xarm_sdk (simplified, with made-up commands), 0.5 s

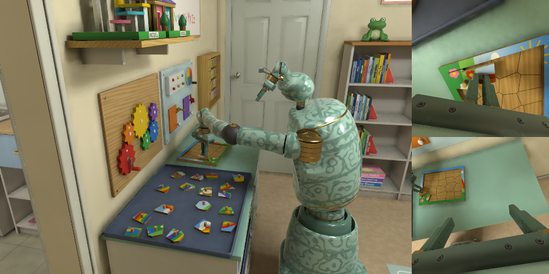R 391 -397 298, 56 0 -83, 1 -100 0, 110. L 639 -44 52, 2 0 -100, 80 -59 1, 9. Base. Camera 260 1377 686, 24 -91 -34, -97 -25 -1
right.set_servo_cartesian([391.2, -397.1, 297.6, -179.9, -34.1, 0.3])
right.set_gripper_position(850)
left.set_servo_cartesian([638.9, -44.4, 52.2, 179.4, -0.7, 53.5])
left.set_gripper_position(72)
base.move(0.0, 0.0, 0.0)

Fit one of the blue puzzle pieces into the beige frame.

left.set_servo_cartesian([638.5, -44.0, 46.8, 179.2, 0.0, 54.0])
left.set_gripper_position(1)
base.move(0.1, -0.1, 0.0)
